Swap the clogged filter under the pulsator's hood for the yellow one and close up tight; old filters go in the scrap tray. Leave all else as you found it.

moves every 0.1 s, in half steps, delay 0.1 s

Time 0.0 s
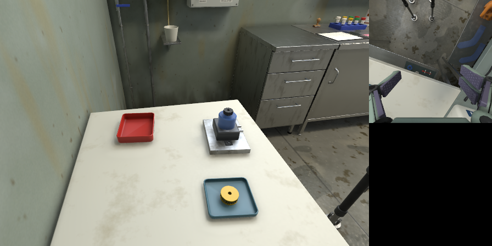C537 R630568276500600500553500415120e709549265

hold
B503498497
B509492491
B518484482
B528477472
B535470465
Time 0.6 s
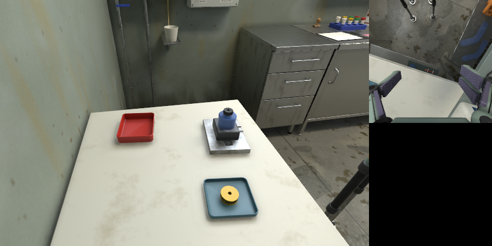C537 R616567283500600500548500412120e694549268

B540465460
B544462455
B546460452
B547459452
B545461455
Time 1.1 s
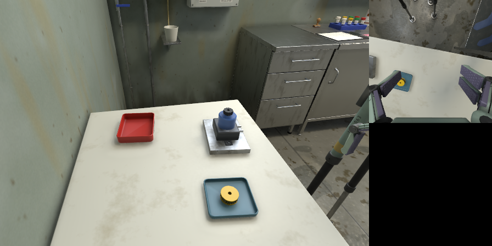C537 R575568307500600500534500406120e655549279

B541464458
B536468463
B529475470
B522482477
B512490487
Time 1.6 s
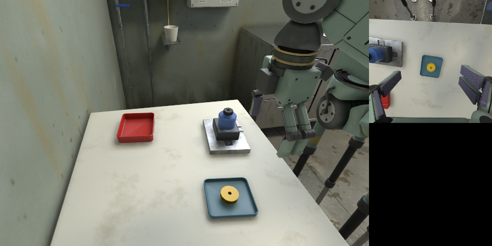C537 R541568336500600500521500402120e614549298

hold
hold
hold
hold
hold
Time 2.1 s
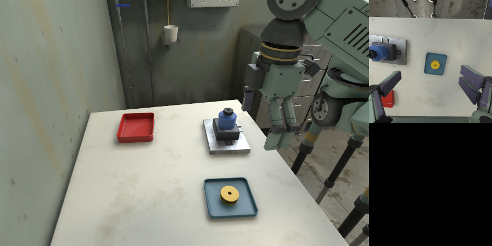C537 R539568338500600500520500402120e609549301

hold
R499500518500542500460e489500500
R496500543500582500460e478496504
R494500571500596500460e471482511
R494500592500598500460e453482516
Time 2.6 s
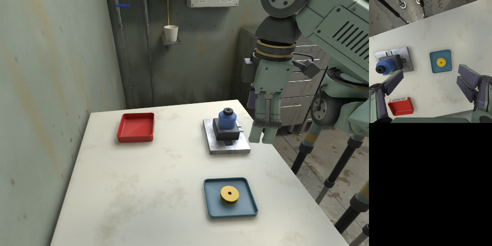C537 R538568345500600500481500402110e606549301

R493502605500600500460e443478521
R493506608500600500460e426492521
R493508608500598500460e406508522
R493516602503596500500e396522527
R492528597503596500500e412516530
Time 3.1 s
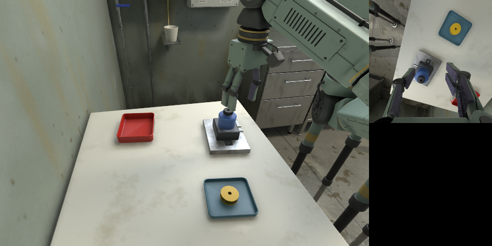C537 R536570376500600500406500466061e582547308

R494536587500596500500e428512531
R497538560500598500500e450514522
R497534530501590501500e470524505
R499524510503556500500e486522498
R501512501
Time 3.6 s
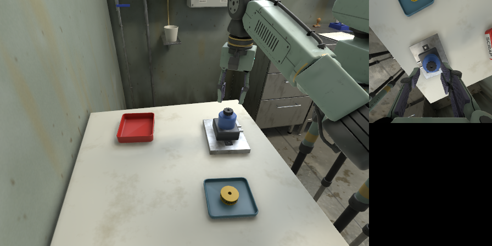C537 R535578389500600500409500541048e570550313

R500504500500502500500
hold
hold
hold
R500508500500542500500e506498497
R500520500500584500500e507500495
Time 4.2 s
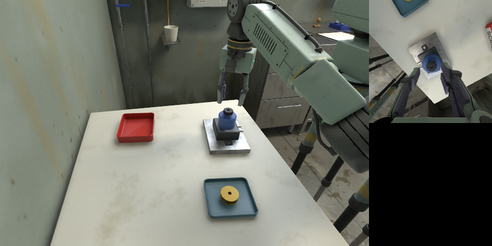C537 R535579389500600500410500543048e569551313

R499530501500598500500e504508493
R499538501500600500500e505510491
R500538500501600501500e505514491
R501534499501604501500e504514493
R500520500500604500500e504504496
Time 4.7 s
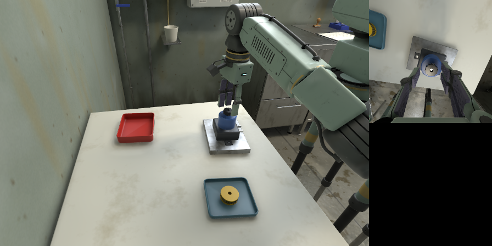C537 R535588390500600500484500599048e571554311

R500510500499602501500e497506500
R500502500499602501500e494508500
R500500500500596500500e486520501
R500500500500560500500
hold
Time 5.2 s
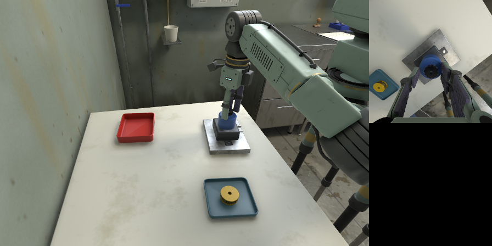C537 R535590389500600500564500577048e569556311

hold
hold
R497500503500500500460
R496500504501500499460
R499500504501500499460
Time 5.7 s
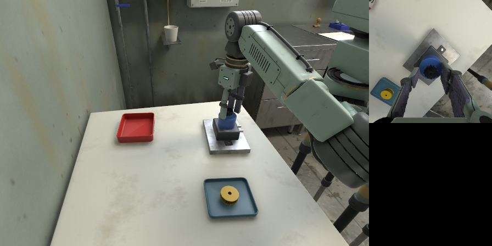C537 R534590390500600500570500571044e568558311

R500500500500492500460
R500500500500454500463e520470499
R501500501500414500500
R501500501500392500500e545436504
R501500501500390500500e534452504
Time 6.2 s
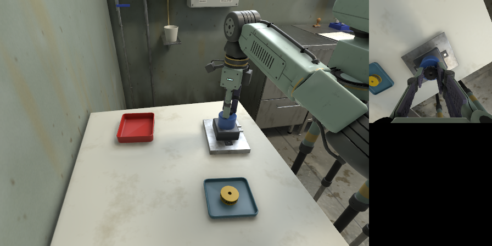C537 R534590390500600500524500597028e574549311

R501500501500390500500e519474504
R501500501500388500500e506488503
R501500501500388500500e500498500
R500500503501388499500e497502500
R499500501501388499500e494508500
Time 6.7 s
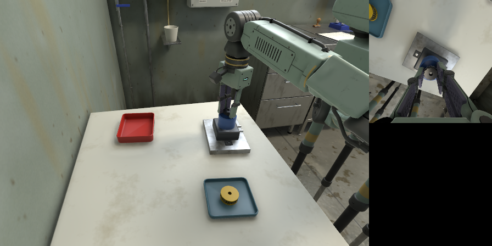C537 R535590390500600500429500570028e577546312

R499500501500390500500e497504500
R499500501500390500500e500500500
R499500501500392500500e497502500
R499500501500390500500e496504499
R499500501500388500500e501498499
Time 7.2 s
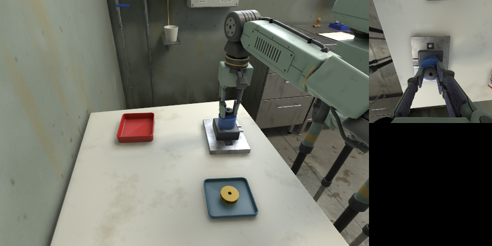C537 R535590390500600500403500476028e576546312

R497500500500388500500e504492501
R497500500501388501500e501500499
R497500500501388501500e499504499
R497500500500390500500e494510497
R499500499500388500500e499504499
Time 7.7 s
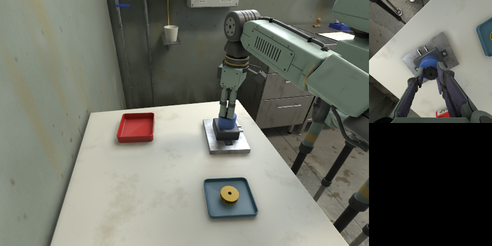C537 R535590390500600500472500404028e576546312

R499500499501390501500e503502497
R499502499500388500500e501500499
R499502499500390500500e500504497
R499502499500388500500e503500497
R500502497500388500500e506498497
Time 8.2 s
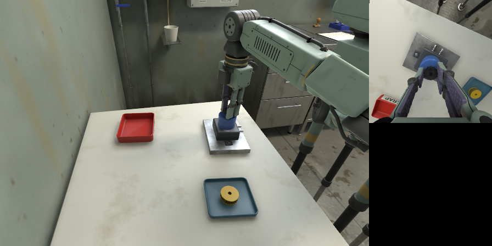C537 R534590390500600500568500427028e576545312

R500502497500388500500e503500497
R500502497500398500500e513488501
R501502499500436500500
R501502499500476500500
hold
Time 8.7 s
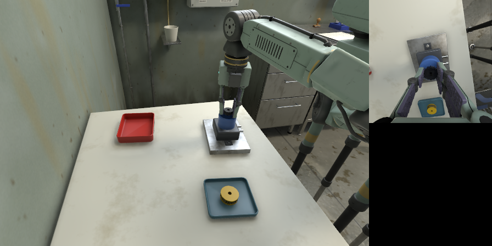C537 R534590390500600500599500488028e578543313

hold
R501502499500502500510
hold
hold
hold
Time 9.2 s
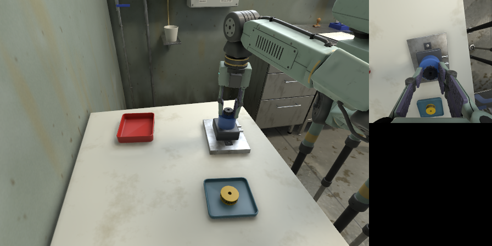C537 R535590390500600500599500489038e579543312

R500500500500508500500
R500500500500546500500
R500500500500586500500
R500500500500608500500
R499500501500612500500e467544497
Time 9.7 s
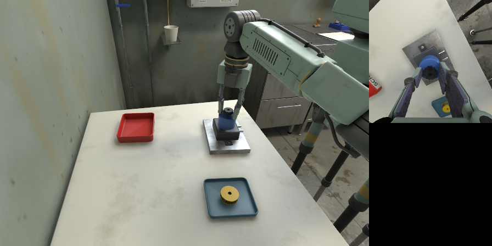C537 R535590390500600500579500438038e572553311

R500500500500608500500e489514500
R500500500499610501500e497504500
R500500500499612501500e501496501
R500500500500612500500e503494500
R500498500500610500500e500500500
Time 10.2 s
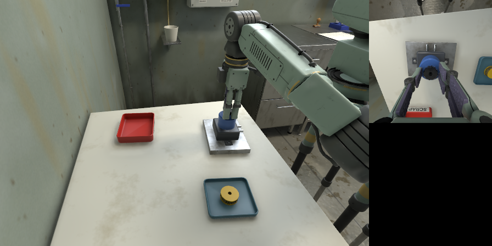C537 R534590390500600500498500400038e570555311

R500500500500610500500e497504500
R500500500500610500500e500500500
R500500500500608500500e503496500
R500500500500610500500e500500500
R500500500500610500500e497502500
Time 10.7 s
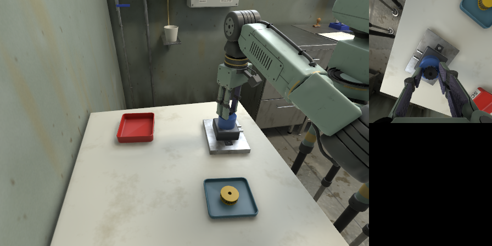C537 R535590390500600500408500460038e570555311

R500500500499608501500e500498500
R500500500499612501500e503496500
R500500500500610500500e500502500
R500498500500610500500e499504499
R500500500500610500500e501498499
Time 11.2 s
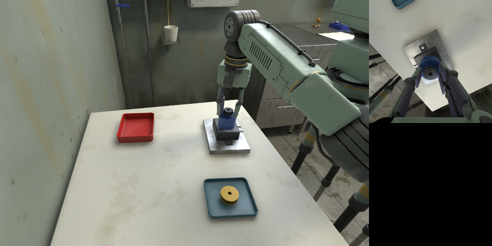C537 R534590390500600500418500557038e570555311

R500500500500612500500e503496500
R500500500500612500500e500502500
R500500500500610500500e499504499
R500500500500612500500e501498499
R500500500500612500500e503496500
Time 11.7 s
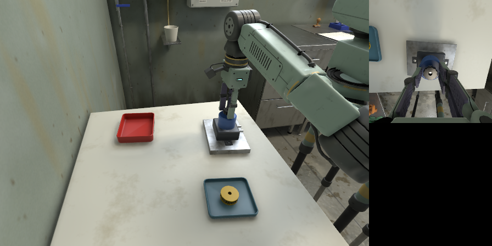C537 R534590390500600500508500600038e570555311

R500500500500610500500e494508500
R500500500500602500500
R500500500500564500500e480530501
R500500500500524500500
hold
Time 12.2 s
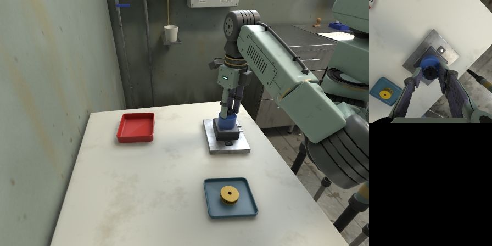C537 R534590390500600500571500571038e567559311

R500500500
R500502500500498500462
R500500500
R500500500500500500500
hold
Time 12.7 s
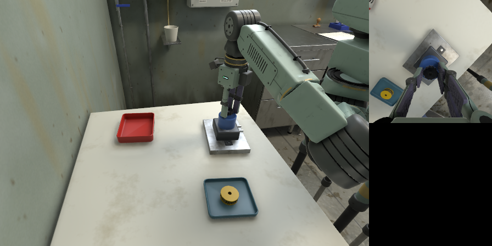C537 R534590390500600500570500571030e567559311

hold
hold
hold
hold
R500500500500492500500
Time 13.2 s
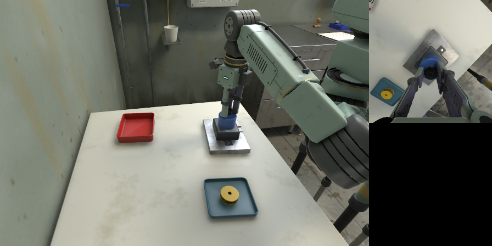C537 R534590390500600500570500571028e567559311

R501500501500454500500e518474498
R501500501500414500500e535450497
R501500501500394500500e544436500
R500500500500390500500
R500500500500386500500e528462505
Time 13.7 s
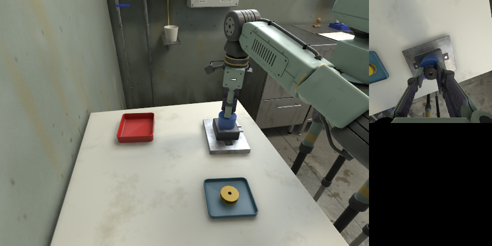C537 R534590390500600500503500600028e575547312

R500500500500390500500e507492501
R499500501500392500500e497502500
R499500501500392500500e500498500
R499500501500388500500e503496500
R499500501500388500500e500500500
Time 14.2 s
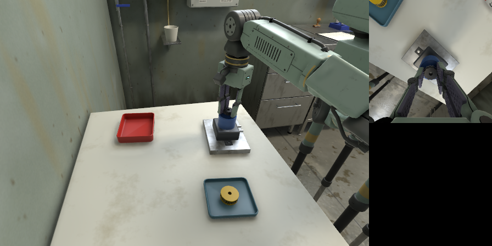C537 R535590390500600500422500563028e576546312

R499500501500388500500e499502499
R499500501500390500500e503496500
R497500500500388500500e499502499
R497500500500388500500e497506497
R499500499500388500500e497506497
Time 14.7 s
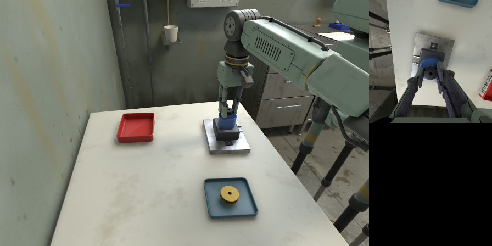C537 R535590390500600500406500466028e576545312

R499500499500388500500e499502499
R499500499500390500500e503496500
R499500499500388500500e506494500
R499500499500388500500e501502499
R499500499500390500500e494510497
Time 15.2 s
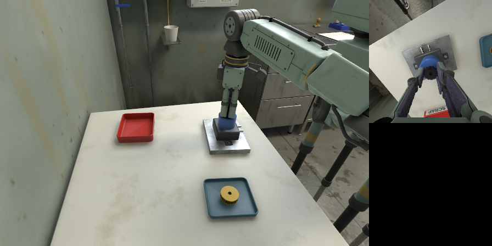C537 R535590390500600500483500402028e577545312

R499500499500390500500e496508499
R499500499500388500500e503498500
R501500499500390500500e506496500
R501500499500388500500e501500499
R501500499500392500500e500502497
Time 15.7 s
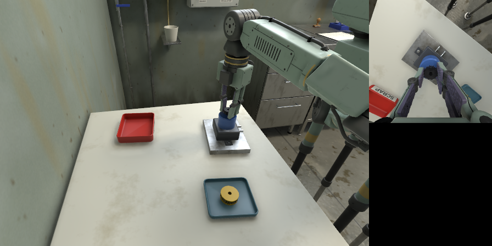C537 R534590390500600500582500443028e576545312

R501500499500398500500e507492501
R501500499500434500500
R501500499500478500500
hold
hold
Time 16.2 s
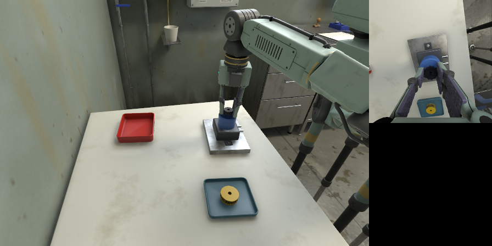C537 R534590390500600500599500489028e578544312

R500496500
R501492499
hold
hold
R500492500500500500510
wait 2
R503494500
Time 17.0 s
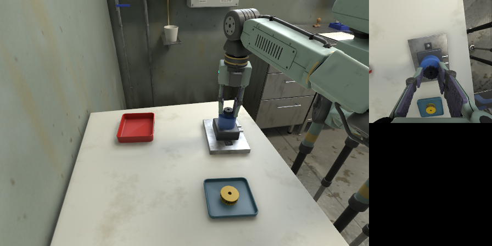C537 R534589390500600500599500489037e578544312

hold
hold
R500500500500526500500
R500500500500570500500
R500502500500598500500
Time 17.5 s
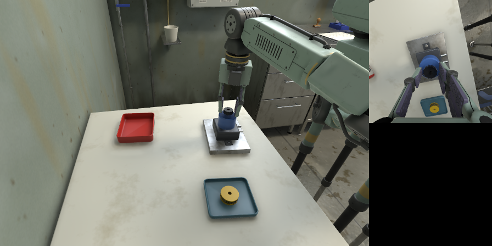C537 R535588390500600500594500465038e575548312

R500502500500608500500e465548497
R500502500499608501500e482524499
R500500500499610501500e494506500
R500502500500610500500e501498501
R500500500500608500500e501498501
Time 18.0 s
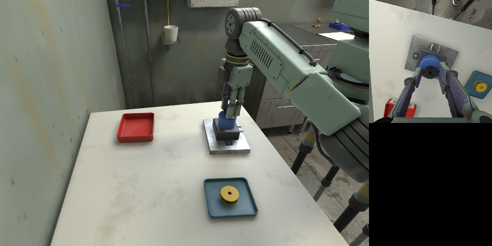C537 R535589390500600500519500402038e570555311

R500500500500610500500e504492501
R500500500500610500500e501496501
R500502500499610501500e501496501
R500502500499610501500e503496500
R500500500500608500500e500500500
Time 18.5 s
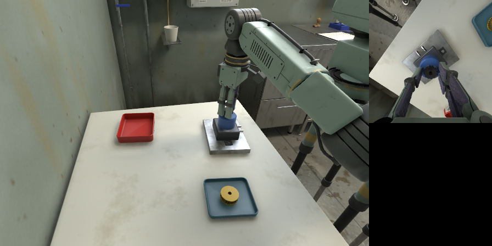C537 R535589390500600500426500433038e570554311

R500500500500610500500e497504500
R500500500500612500500e499500501
R500500500500612500500e501496501
R500500500500608500500e500500500
R500502500499610501500e497504500
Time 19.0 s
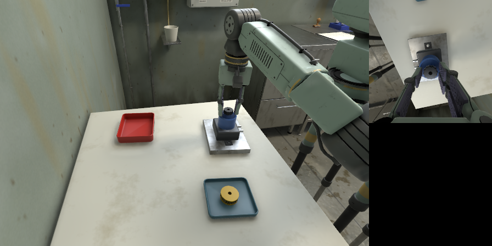C537 R535589390500600500404500529038e570554311

R500502500499612501500e500500500
R500500500500610500500e503496500
R500500500500610500500e501500499
R499500499500612500500e497504500
R500500500500610500500e499504499
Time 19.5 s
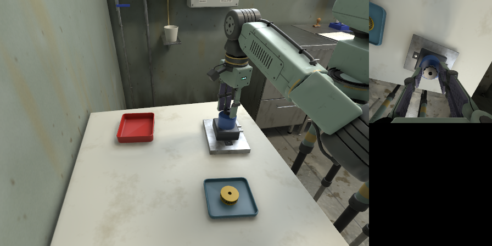C537 R535589390500600500467500594038e570554311

R500500500500612500500e503496500
R500502500500610500500e501500499
R500502500500608500500e494508500
R500500500500588500500
R500500500500542500500
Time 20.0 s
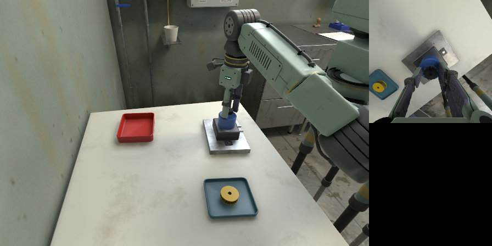C537 R535589390500600500567500574038e568557311

Re500500500
hold
hold
R500500500500500500462
hold
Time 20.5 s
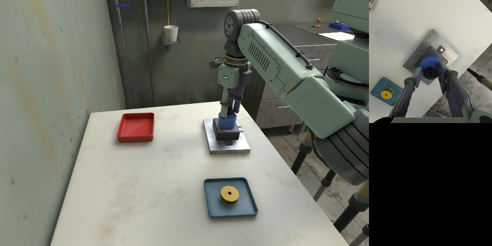C537 R534590390500600500570500571038e568557311

hold
hold
hold
hold
hold
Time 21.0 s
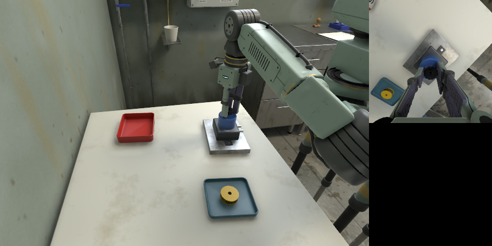C537 R534590390500600500571500571028e568557311

hold
R500500500500476500500
R500500500500432500500e528462499
R500500500500400500500
R500500500500388500500
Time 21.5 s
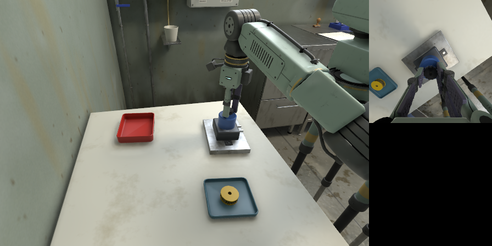C537 R534590390500600500534500594028e573550311

R500500500500390500500e523468502
R500500500500390500500e508488500
R500500500500388500500e500500500
R500500500500388500500e500500500
R500500500500388500500e504494501
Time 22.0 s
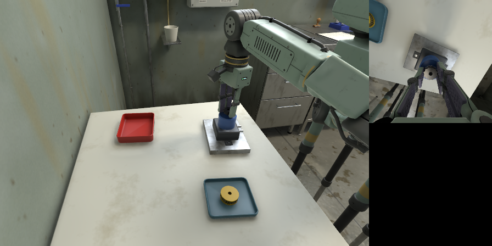C537 R535589390500600500445500584028e576546312

R500500500500388500500e504494501
R500500500500390500500e500502500
R500500500500390500500e493510499
R500500500500388500500e496506499
R500500500500390500500e501498499
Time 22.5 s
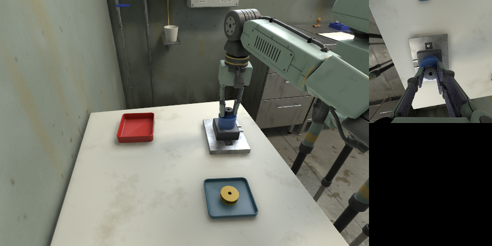C537 R535589390500600500401500485028e576546312

R500500500500388500500e503496500
R500500500500390500500e501500499
R500500500500388500500e501500499
R500500500500390500500e506494500
R500500500500388500500e501500499
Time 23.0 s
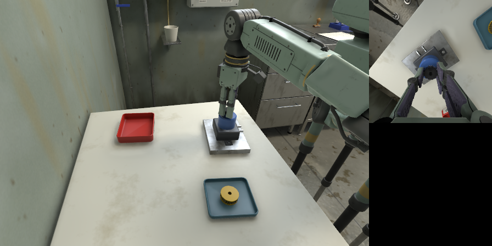C537 R535589390500600500461500408028e577545312

R500500500500386500500e497506497
R500500500500388500500e496506499
R500502500500392500500e501500499
R500502500500390500500e504496498
R500502500500388500500e504498498
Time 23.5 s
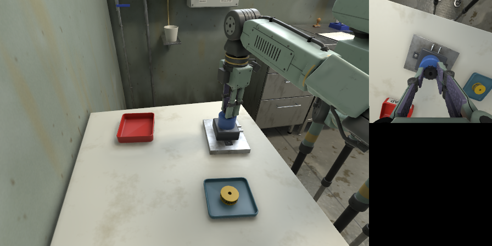C537 R534589390500600500561500420028e576545312

R500502500500390500500e501502499
R500502500500388500500e513486501
R500500500500414500500
R500496500500456500500
R500494500
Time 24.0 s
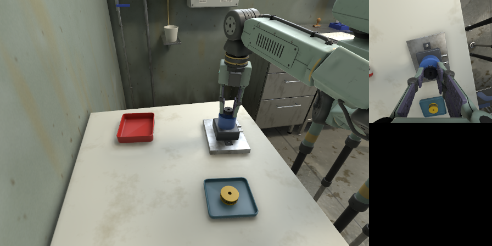C537 R534589390500600500599500487028e579542313

hold
hold
R500494500500500500510
hold
hold
hold
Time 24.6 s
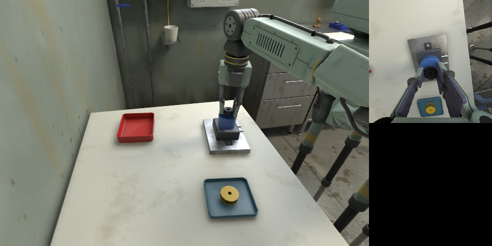C537 R534589390500600500599500489033e579541313

hold
hold
R500500500500526500500
R500500500500570500500
R500502500500600500500
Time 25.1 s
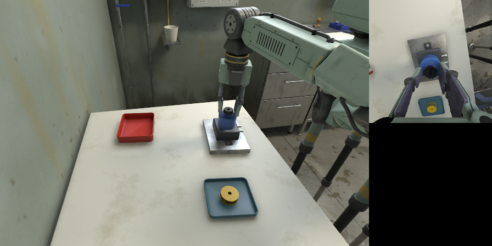C537 R534588390500600500597500474038e576546312

R500502500500608500500
R500502500500610500500e474536498
R500500500500612500500e492510500
R501500499499610501500e497504500
R500502500499610501500e500500500
